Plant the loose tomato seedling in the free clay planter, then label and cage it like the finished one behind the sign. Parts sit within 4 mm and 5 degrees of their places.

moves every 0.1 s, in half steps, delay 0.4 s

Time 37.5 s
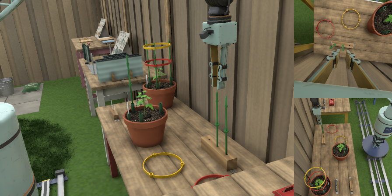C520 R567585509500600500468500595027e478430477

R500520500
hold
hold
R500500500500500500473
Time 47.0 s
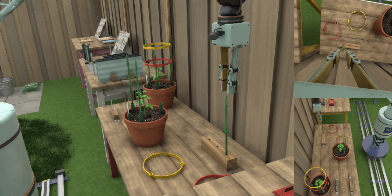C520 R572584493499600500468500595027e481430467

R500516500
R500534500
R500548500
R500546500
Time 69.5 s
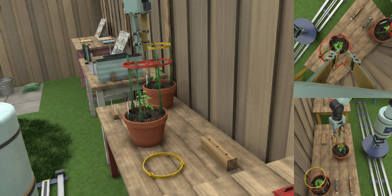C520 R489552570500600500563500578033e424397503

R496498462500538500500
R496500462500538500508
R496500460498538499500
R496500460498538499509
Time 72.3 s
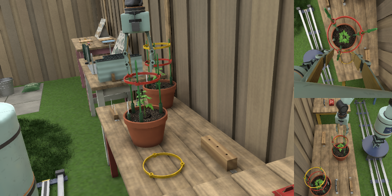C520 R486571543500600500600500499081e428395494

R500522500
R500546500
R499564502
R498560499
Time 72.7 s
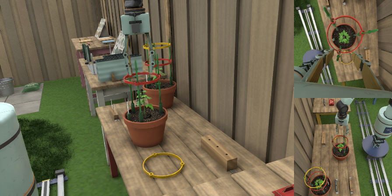C520 R486572543500600500600500499081e429396495

R500552500
R500546500
R500542500
R500534500
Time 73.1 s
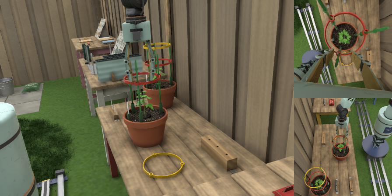C520 R486582543499600500600501499081e433400498

R498522499
hold
hold
R500506500498500499503
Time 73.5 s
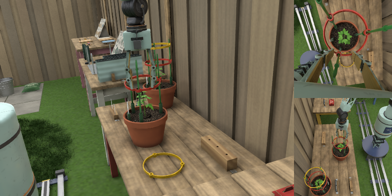C520 R486589543500600500600500499082e438405502

R500486500
R500460500
R500432500500500500500
R500412500
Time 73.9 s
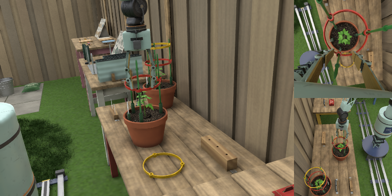C520 R486589543500600501600500499082e438405502

R502402501
R500398500
R500402500
R500416500
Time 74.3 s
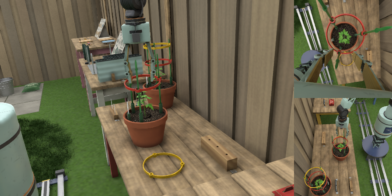C520 R486579543500600500600500500086e434401499

R499434504499498502500
R493464525499486502500
R487490550499474502497
R481504565498466501497
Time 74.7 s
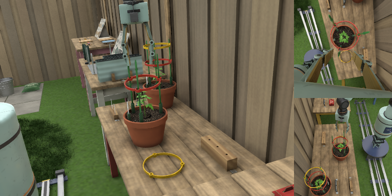C520 R486559543501600501600499500086e423391490

R480504567498464499500
R479498565500464500500
R479500565502464501500
R481502565502464501500
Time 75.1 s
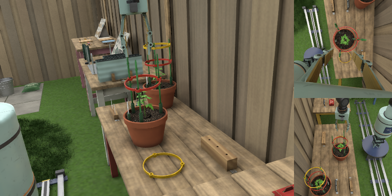C520 R484552549500600500599500512084e419388489

R481502565502466501500
R481504563502466501500
R483512558504470501500
R488532536504482501497
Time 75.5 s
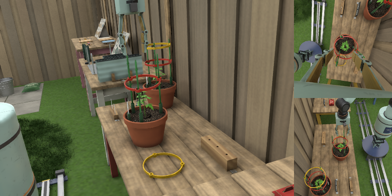C520 R480552563500600499592500538083e418391498

R496550515
R499566502
R501570498
R501568498
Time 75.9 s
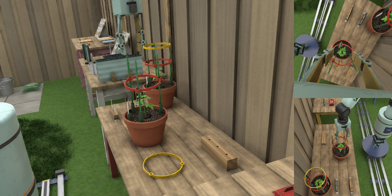C520 R476554576500600499581501558083e417395505

R500568500
R500568500
R500566500
R500554500
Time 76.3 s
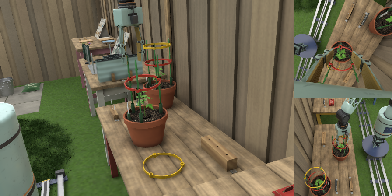C520 R476567577500600500581501559080e421400511

R498542499
R497532497
R497532497
R497532497
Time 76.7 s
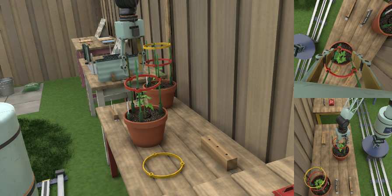C520 R476582577499600500581501559080e426407517

R499528498
R497520497
R499518498
hold
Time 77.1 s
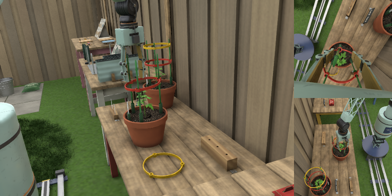C520 R475589577500600500581500559081e428411520

hold
R499502498
R499482498
R498454499
R500426500
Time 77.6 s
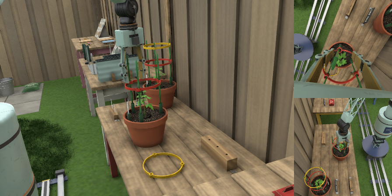C520 R475590576500600501581499559082e429412521

R500412500
R502404501
R500400500
R500402500
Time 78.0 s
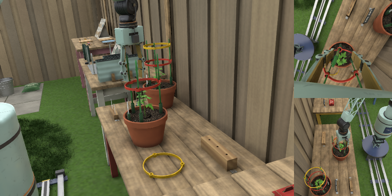C520 R475586576500600501581500559080e427409519

R500418500
R502436499498502501500
R509466475498514501500
R517488453498526501500
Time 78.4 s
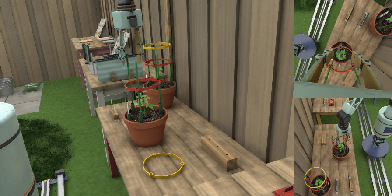C520 R475566576500600501581499559080e420399510

R523500438500534500500
R523504436500538500500
R522500433500538500500
R524500434498536499500
